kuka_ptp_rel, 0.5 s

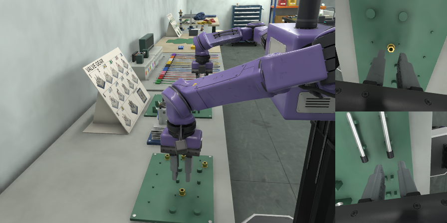R joints 148 90 29 133 -59 -106 -11, 364 -327 82, 0 0 -100, -100 3 0, 26. L joints 151 66 15 121 -57 -78 -38, 419 343 64, 0 0 -100, 99 -13 0, 24. Torso joints 699. Base. Camera 379 941 496, 11 -91 -39, -99 -11 -3

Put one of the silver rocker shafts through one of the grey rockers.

R: PTP_REL {A1 -5.46, A2 -2.81, A3 -4.37, A4 -1.29, A5 -10.29, A6 11.88, A7 -4.46}
